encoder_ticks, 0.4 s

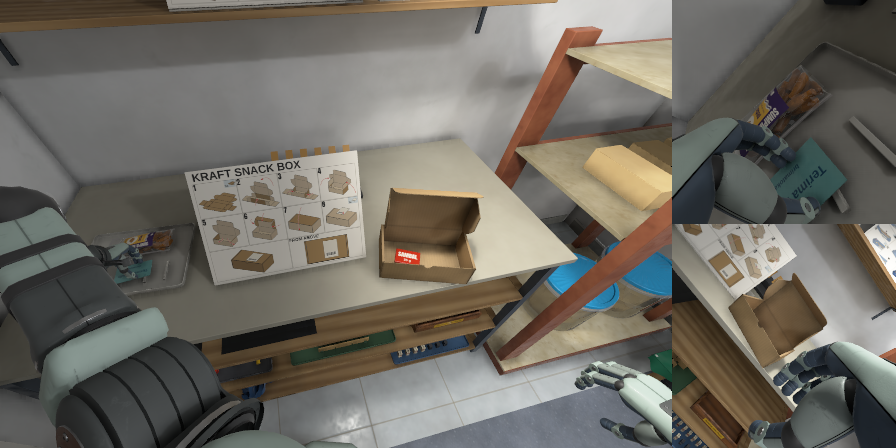R joints 169 55 -13 136 -4 -5 -85, 403 -217 202, 17 19 -97, 64 72 25, 37, tips 13 14 104, 18 64 105, 4 64 105, -10 64 102. L joints 149 74 -72 70 -36 -1 -18, 199 741 28, 7 -7 -99, -64 -77 0, 39, tips 13 -14 104, 19 -63 105, 5 -67 106, -8 -36 47. Torso joints 747. Base. Head 33 47. Camera 119 45 680, 57 37 -73, 54 -84 0
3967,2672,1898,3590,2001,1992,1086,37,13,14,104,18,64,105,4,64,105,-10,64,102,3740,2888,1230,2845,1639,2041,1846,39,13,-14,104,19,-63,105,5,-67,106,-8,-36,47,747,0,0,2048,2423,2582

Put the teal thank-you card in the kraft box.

3968,2672,1898,3591,2001,1992,1087,37,13,14,104,18,64,105,4,64,105,-10,64,102,3745,2835,1182,2877,1603,2042,1877,24,14,-21,104,19,-63,105,5,-63,104,-8,-36,47,747,0,0,2048,2423,2582
